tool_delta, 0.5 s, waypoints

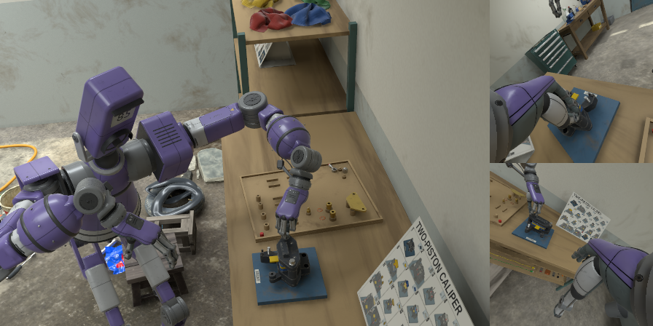R -299 925 1005, 1 100 0, 99 -1 -14, 96, tips 15 -12 123, 21 106 124, 4 106 125, -13 107 122. L 41 1073 1237, -4 100 -5, 47 7 88, 2, tips 16 -38 124, 23 -51 124, 7 -59 126, -10 -43 55. Base. Camera 2014, -4 55 83, 100 7 0

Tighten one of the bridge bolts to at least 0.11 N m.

R499501501500500500500 L495498500500500509498t494477490i500501500m499514493r500500500 B500500500
